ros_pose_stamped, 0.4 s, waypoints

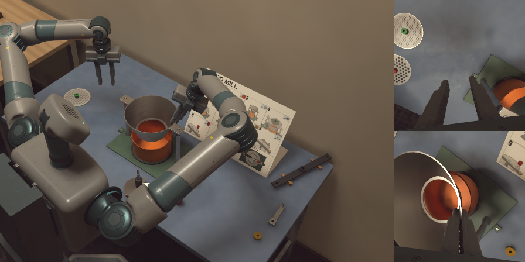R 569 63 191, -25 35 -91, 52 -74 -43, 3. L 500 391 228, 0 0 -100, 71 -71 0, 40. Base. Camera -331 -862 1498, 51 46 -73, 70 -72 4
right_pose: {position: {x: 0.5689, y: 0.0626, z: 0.1913}, orientation: {x: -0.931, y: -0.293, z: 0.068, w: 0.207}}
right_gripper: {position: 0.0027}
left_pose: {position: {x: 0.5001, y: 0.3913, z: 0.2280}, orientation: {x: 0.923, y: 0.384, z: 0.000, w: 0.001}}
left_gripper: {position: 0.0396}
base: {forward: 0.0000, left: 0.0000, turn_left: 0.000}

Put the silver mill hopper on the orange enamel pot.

right_pose: {position: {x: 0.5683, y: 0.0628, z: 0.1799}, orientation: {x: -0.929, y: -0.293, z: 0.070, w: 0.213}}
right_gripper: {position: 0.0000}
left_pose: {position: {x: 0.4999, y: 0.3913, z: 0.2281}, orientation: {x: 0.923, y: 0.384, z: 0.000, w: 0.002}}
base: {forward: 0.0000, left: -0.0001, turn_left: 0.000}
